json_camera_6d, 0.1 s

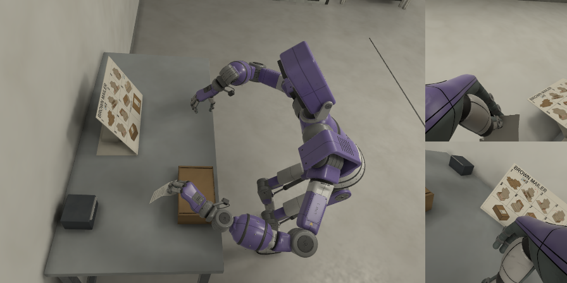R -45 -152 1541, -10 64 77, -98 7 -18, 54, tips 15 11 125, 21 80 125, 4 81 125, -13 82 122. L -144 168 1197, -80 -11 59, 30 77 56, 0, tips 14 -43 123, 21 -51 125, 4 -53 125, -12 -44 119. Base. Camera 2054, 11 -63 -77
{"right": {"position": [-0.045, -0.152, 1.541], "rotation": [0.173, 0.768, -0.616, -0.980, 0.074, -0.183], "gripper": 0.054, "thumb": [0.015, 0.011, 0.125], "index": [0.021, 0.080, 0.125], "middle": [0.004, 0.081, 0.125], "ring": [-0.013, 0.082, 0.122]}, "left": {"position": [-0.144, 0.168, 1.197], "rotation": [0.524, -0.622, 0.582, 0.302, 0.775, 0.556], "gripper": 0.000, "thumb": [0.014, -0.043, 0.123], "index": [0.021, -0.051, 0.125], "middle": [0.004, -0.053, 0.125], "ring": [-0.012, -0.044, 0.119]}, "base": [0.000, 0.000, 0.000]}

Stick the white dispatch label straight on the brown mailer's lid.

{"right": {"position": [-0.052, -0.115, 1.513], "rotation": [0.364, 0.728, -0.581, -0.928, 0.232, -0.291], "gripper": 0.046, "thumb": [0.015, 0.015, 0.125], "index": [0.021, 0.075, 0.125], "middle": [0.004, 0.076, 0.125], "ring": [-0.013, 0.077, 0.122]}, "left": {"position": [-0.121, 0.150, 1.217], "rotation": [0.751, -0.456, 0.478, 0.212, 0.851, 0.480], "gripper": 0.000, "thumb": [0.022, -0.078, 0.103], "index": [0.018, -0.025, 0.109], "middle": [0.005, -0.039, 0.117], "ring": [-0.012, -0.044, 0.119]}, "base": [0.000, 0.000, 0.000]}
